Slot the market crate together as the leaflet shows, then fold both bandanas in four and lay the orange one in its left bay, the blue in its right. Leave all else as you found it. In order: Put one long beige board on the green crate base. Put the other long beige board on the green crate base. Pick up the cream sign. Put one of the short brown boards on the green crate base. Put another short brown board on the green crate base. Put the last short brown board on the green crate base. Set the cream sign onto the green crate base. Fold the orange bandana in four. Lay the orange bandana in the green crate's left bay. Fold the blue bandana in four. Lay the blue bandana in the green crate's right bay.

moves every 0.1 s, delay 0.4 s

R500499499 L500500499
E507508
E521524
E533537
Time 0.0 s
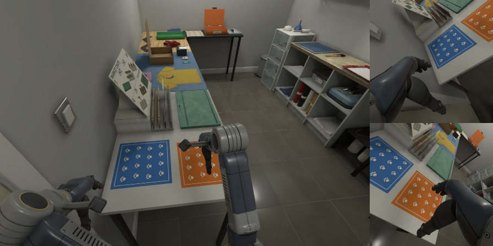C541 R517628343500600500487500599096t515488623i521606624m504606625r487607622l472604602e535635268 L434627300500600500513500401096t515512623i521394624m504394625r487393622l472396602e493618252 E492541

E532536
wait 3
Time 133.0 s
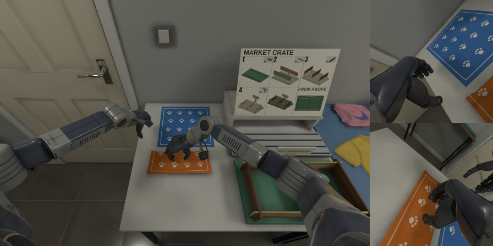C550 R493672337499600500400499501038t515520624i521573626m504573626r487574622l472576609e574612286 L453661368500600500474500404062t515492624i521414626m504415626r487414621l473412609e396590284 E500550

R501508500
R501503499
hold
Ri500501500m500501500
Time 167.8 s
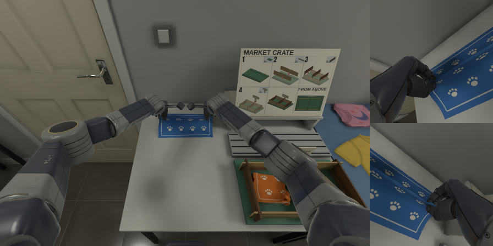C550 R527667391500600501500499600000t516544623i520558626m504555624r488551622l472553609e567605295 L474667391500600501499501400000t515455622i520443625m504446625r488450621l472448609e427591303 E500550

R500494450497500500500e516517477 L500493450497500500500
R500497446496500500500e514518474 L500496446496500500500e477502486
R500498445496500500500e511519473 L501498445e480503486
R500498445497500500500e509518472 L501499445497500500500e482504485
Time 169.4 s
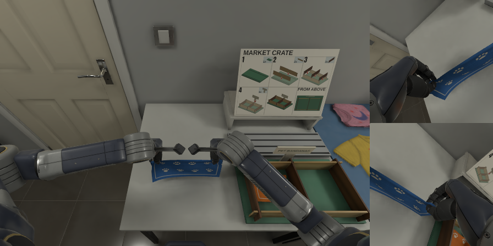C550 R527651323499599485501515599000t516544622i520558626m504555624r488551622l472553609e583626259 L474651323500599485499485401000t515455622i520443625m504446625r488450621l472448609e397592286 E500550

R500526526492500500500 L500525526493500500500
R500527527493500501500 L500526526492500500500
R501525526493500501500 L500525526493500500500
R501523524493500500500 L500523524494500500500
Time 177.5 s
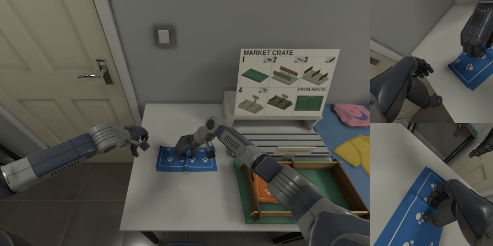C550 R501680344499600500400499500025t515524625i521564626m504565625r488565621l473567609e568617284 L454653341500600500473500404062t515492624i521414626m503414625r488415621l472412609e385591268 E500550

Rt500507500i500493500m500495500r500495500l500495500
Rt500507500i500493500m500495500r500495500l500495500
Rt500507500i500493499m500495500r500495500l500495500
Rt500508499i500493498m500495500r500495500l500495500
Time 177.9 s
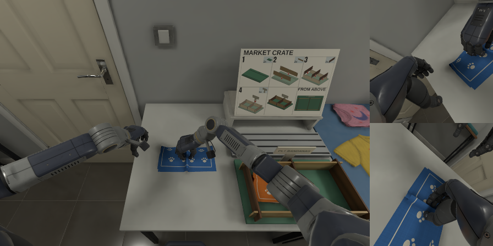C550 R501680344500600500400500500016t515528625i521559626m504559625r488560622l472562609e568617284 L454653341500600500473500404062t515492624i521414626m503414625r488415621l472412609e385591268 E500550

Rt500503499m500494500r500495500l500495500
Rt500504499i500499500m500497500r500495500l500495500
Rt501512496i499495498m500498498
Rt502521493i499491496m500498497
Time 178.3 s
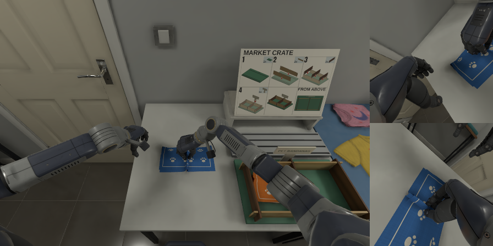C550 R501680344500600500400500500002t515534625i521550625m504552626r488553622l472555609e568617284 L454653341500600500473500404062t515492624i521414626m503414625r488415621l472412609e385591268 E500550

Rt503526490i499488495m501496497
hold
hold
Ri494492497
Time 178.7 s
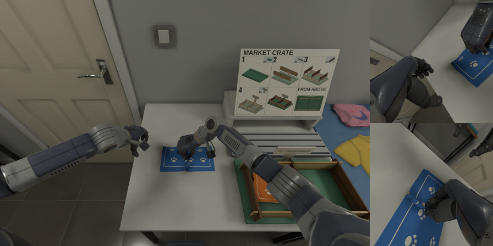C550 R501680344500600500400500500000t515535625i521548625m504548625r488548622l472549609e568617284 L454653341500600500473500404062t515492624i521414626m503414625r488415621l472412609e385591268 E500550

hold
Ri495491496
Rt504523491i498489495
hold
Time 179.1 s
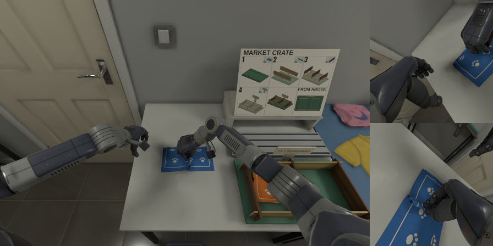C550 R501680344500600500400500500000t515537624i525545624m505548624r488547622l472549609e568617284 L454653341500600500473500404062t515492624i521414626m503414625r488415621l472412609e385591268 E500550

hold
hold
hold
hold
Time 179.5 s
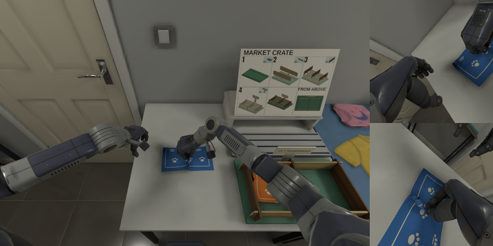C550 R501681343500600500400500500000t512538624i517548625m505548624r488547622l472549609e568617284 L454653341500600500473500404062t515492624i521414626m503414625r488415621l472412609e385591268 E500550

R500501499
R500500499
hold
R501500498
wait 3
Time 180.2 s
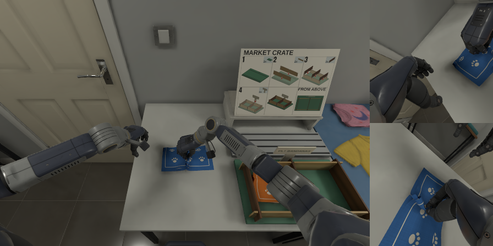C550 R501680343500600500400500500000t512538624i518548625m505548624r488547622l472549609e568617284 L454653340500600500473500404062t515492624i521414626m503414625r488415621l472412609e385591268 E500550

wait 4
R500490499
R501481499
R501476500
R501478499
R500486499
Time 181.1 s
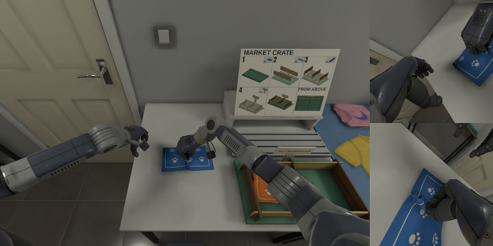C550 R501680343500600500400500500000t512539624i518548625m505548624r488547622l472549609e569617283 L454653340500600500473500404062t515492624i521414626m503414625r488415621l472412609e385591268 E500550

hold
hold
R501500499
hold
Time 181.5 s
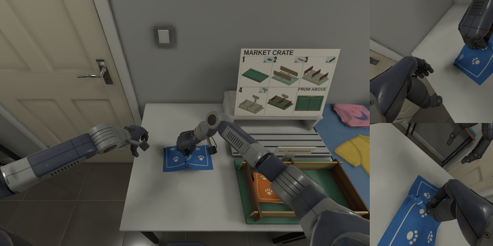C550 R501673343500600500400500500000t512539624i518548625m505548624r488547622l472549609e571616284 L454653340500600500473500404062t515492624i521414626m503414625r488415621l472412609e385591268 E500550

hold
hold
R501493498
R502486498
R503475498
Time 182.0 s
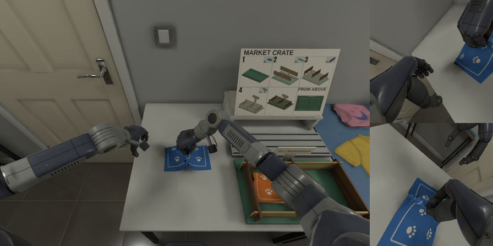C550 R501671343499600500400499500000t512539624i518548625m505548624r488547622l472549609e571616284 L454653340500600500473500404062t515492624i521414626m503414625r488415621l472412609e385591268 E500550

R505465497e511491505
R509462493e515491503
R515464488
R524470481
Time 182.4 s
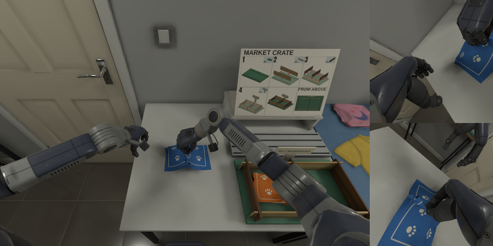C550 R501667343499600500400499500000t512539624i518548625m505548624r488547622l472549609e572616284 L454653340500600500473500404062t515492624i521414626m503414625r488415621l472412609e385591268 E500550

R533476474
R539480469
R541480467
R541481467e522506469
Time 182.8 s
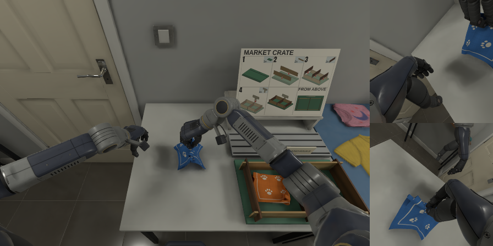C550 R506651339499600500400499500000t512539624i518548625m505548624r488547622l472549609e578613284 L454653340500600500473500404062t515492624i521414626m503414625r488415621l472412609e385591267 E500550

R541482467499500499500e520504469
R542481467499501499500e516504469
R542481468e513503469
R544484472e519496471
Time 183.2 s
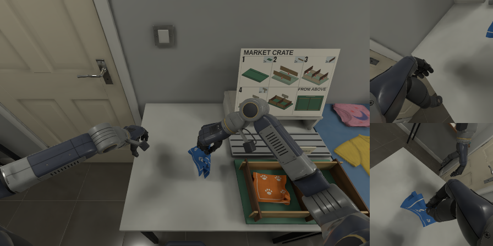C550 R522642326499600501400499500000t512539624i518548625m505548624r488547622l472549609e587617271 L454653340500600500473500404062t515492624i521414626m503414625r488415621l472412609e384591268 E500550

R546488477e529484472
R550493485e532478474
R554498491e530474475
R555501495e528473477
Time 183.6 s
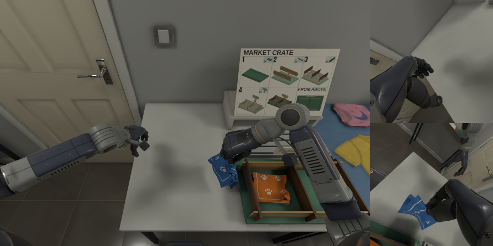C550 R540634313500600501400500501000t512539624i518548625m505548624r488547622l472549609e595619257 L454653340500600500473500404062t515492624i521414626m503414625r488415621l472412609e384591268 E500550

R555503496e522475480
R553508497e513484485
R551514498e506491489
R550519499e504494493
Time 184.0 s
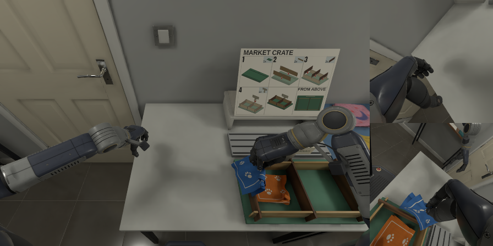C550 R563631307500600500400500501000t512539624i518548625m505549624r488547622l472549609e607611244 L454653341500600500473500404062t515492624i521414626m503414625r488415621l472412609e384591268 E500550

R549521499500500498500
R547520499500500495500
R544517499500500493500
R542515499500500490500e507489502
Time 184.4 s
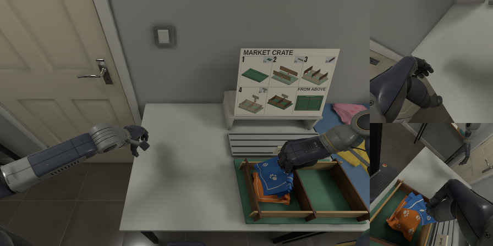C550 R586636306499600500400499501000t512539624i518548625m505549624r488547622l472549609e613604237 L454653341500600500473500404062t515492624i521414626m503414625r488415621l472412609e384591268 E500550

R540514499500500488500e507488502
R538514499500499488500e505490503
R535516499500499488500e504493503
R531518499500500489500
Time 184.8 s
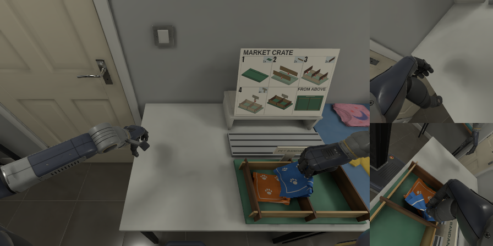C550 R606645306506600500400506501000t512539624i518549625m504549624r488547622l472549609e614601236 L454653341500600500473500404062t515492624i521414626m503414625r488415621l472412609e384591268 E500550

R528520499500500489500
R524521499501500489500
R521522499501500489500
R518522499500500490500
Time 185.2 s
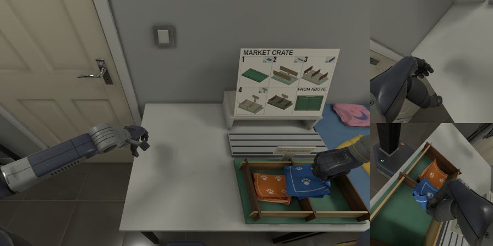C550 R623652305524597499403524500000t512539624i518549625m504549624r488547622l472549609e617597237 L454653341500600500473500404062t515492624i521414626m503414625r488415621l472412609e384591268 E500550

R515522499500500491500
R512521499501500493500
R511519500501500495500
R509518499500500497500
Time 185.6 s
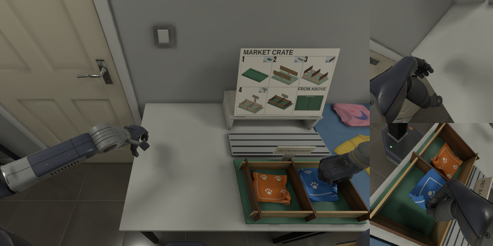C550 R635661305538592499408538501000t512539624i518549625m504549624r488547622l472549609e617598238 L454653341500600500473500404062t515492624i521414626m503414625r488415621l472412609e384591268 E500550

R507516499500500498500
R505512499500500498500
R503507499
hold
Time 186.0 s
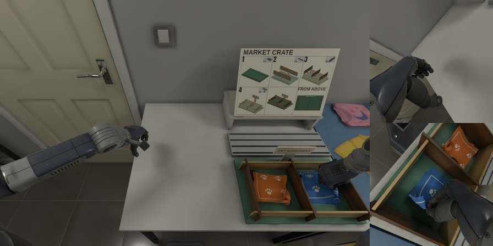C550 R641670305547588499412547501000t512539624i518549625m504549624r488547622l472549609e615600239 L454653341500600500473500404062t515492624i521414626m503414625r488415621l472412609e384591268 E500550

R500500499
hold
hold
hold
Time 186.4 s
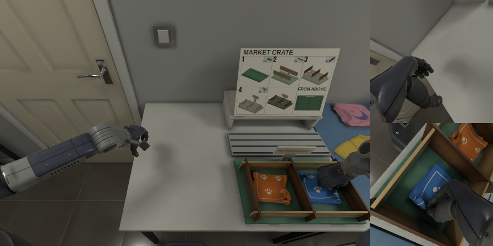C550 R643675305548588499412548501000t512539624i518549625m504549624r488547622l472549609e614601241 L454653341500600500473500404062t515492624i521414626m503414625r488415621l472412609e384591268 E500550

hold
R499499499
R498499499
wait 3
Rt505519493i502488496m500498499r499501500l500501500
Rt504507497i503499499m500505500r499509501l499507501
R500498500t503493500i502512501m500514501r500514501l499518501
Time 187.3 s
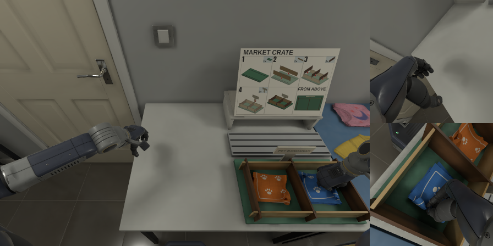C550 R643675305548588499412548501000t512539624i518549625m504549624r488547622l472549609e614601241 L454653341500600500473500404062t515492624i521414626m503414625r488415621l472412609e384591268 E500550

Rt502488500i501516500m500514500r500516500l500520500
R499499499t502486501i501518500m500513501l501512499
Rt500492500i501515499m499510501r500507499
Rt500498500i501513500m499509502
Rm499508502
R499502499i500509501m500508502
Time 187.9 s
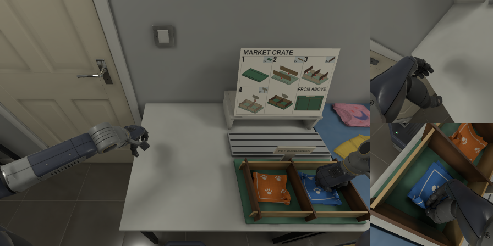C550 R643675305548587499413548501008t515535624i520557625m504559624r487560622l471564610e614601241 L454653341500600500473500404062t515492624i521414626m503414625r488415621l472412609e384591268 E500550

R499501499i500508502m500507503
R499500499m500507503
R499499499i500506503
R498496499
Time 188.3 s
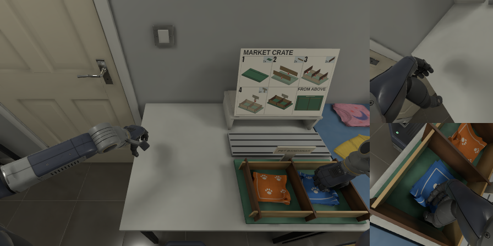C550 R643674305549587499413549501023t515527624i521566623m504565624r487567621l472568609e615601241 L454653341500600500473500404062t515492624i521414626m503414625r488415621l472412609e384591268 E500550

R498492499i500503502
R497485499m500501500
R495475499i500496500m500496499
R494469498i500494499m500495499
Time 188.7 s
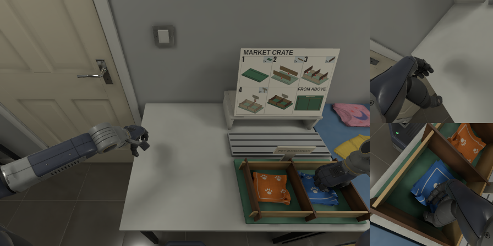C550 R643673305548588499412548501027t515527624i521570625m504568626r487567621l472568609e615601241 L454653341500600500473500404062t515492624i521414626m503414625r488415621l472412609e384591268 E500550

R495466497501502501500
R499466493501505503500i500497499
R505468488501508506500
R511469484501511508500i500499500e506487491
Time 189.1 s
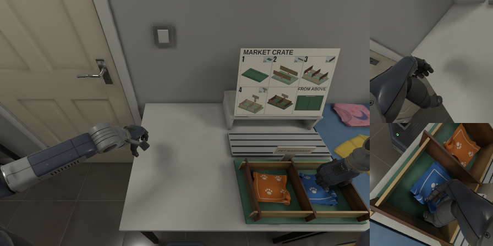C550 R642669305548588499412548501030t515527624i521573626m504571627r487567621l472568609e615599239 L454653341500600500473500404062t515492624i521414626m503414625r488415621l472412609e384591268 E500550

R513470482501514510500e505487489
R514471481502514510500e505489491
R513473482502513509500
R511477484501511507500
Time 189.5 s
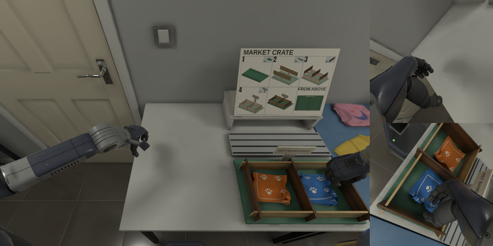C550 R641654303546589498411546505025t515527624i521567625m504567626r487567621l472568609e618596235 L454653341500600500473500404062t515492624i521414626m503414625r488415621l472412609e384591268 E500550

R507484489500508505500
R503491494500504503500
hold
hold
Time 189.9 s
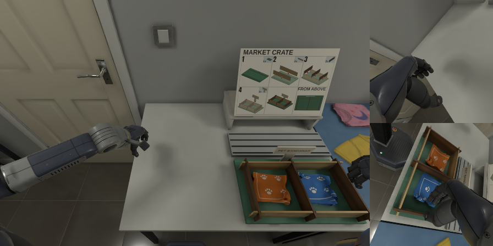C550 R646642296531595493408532524024t515527624i521566625m504567626r487567621l472568609e619591230 L454653341500600500473500404062t515492624i521414626m503414625r488415621l472412609e384591268 E500550

hold
hold
hold
hold
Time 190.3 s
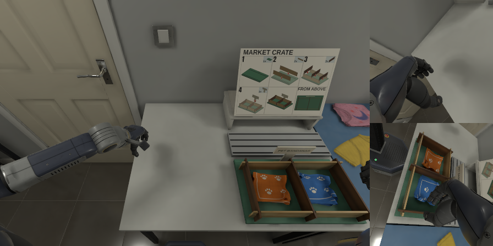C550 R648636292524597491409526533024t515527624i521566625m504567626r487567621l472568609e620589229 L454653341500600500473500404062t515492624i521414626m503414625r488415621l472412609e384591268 E500550

hold
hold
hold
hold
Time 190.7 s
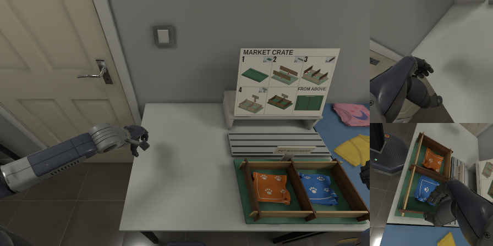C550 R648636292524597491409526533024t515527624i521566625m504567626r487567621l472568609e620589229 L454653341500600500473500404062t515492624i521414626m503414625r488415621l472412609e384591268 E500550

hold
hold
hold
hold
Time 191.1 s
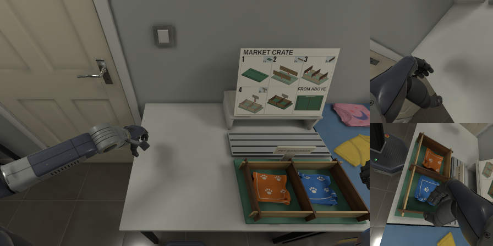C550 R648636292524597491409526533024t515527624i521566625m504567626r487567621l472568609e620589229 L454653341500600500473500404062t515492624i521414626m503414625r488415621l472412609e384591268 E500550

done
